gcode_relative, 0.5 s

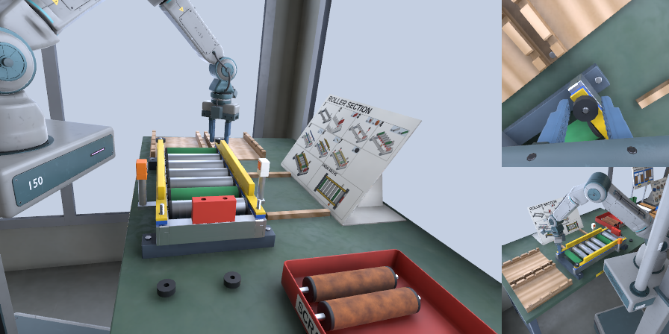R 411 429 92, 0 0 -100, 99 -17 0, 39. Base. Camera 601 -544 367, -7 94 -34, 99 11 9

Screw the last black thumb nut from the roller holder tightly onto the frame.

G91 G1 X-0.5 Y1.0 Z0.0 A-0.1 B-0.1 C62.0 S39.0
M100 (base) 0.1 0.0 0.0
